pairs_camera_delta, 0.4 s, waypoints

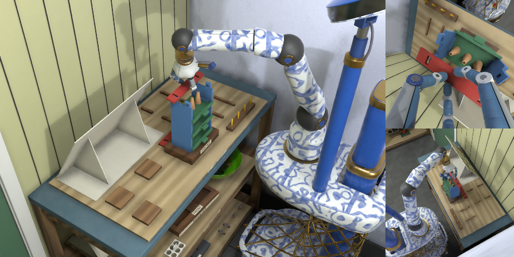R -19 -166 1668, 4 44 90, -57 75 -34, 21, tips 0 -14 142, 20 6 146, -20 6 146. Base. Camera 1290, 0 -75 -67

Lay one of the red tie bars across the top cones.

position x=-3 y=+2 z=+5 rotation rx=-3.4 ry=+3.3 rz=-3.7 grip=-15 thumb thumb_x=+0 thumb_y=+0 thumb_z=+0 index index_x=-14 index_y=-2 index_z=-6 middle middle_x=+13 middle_y=-2 middle_z=-5
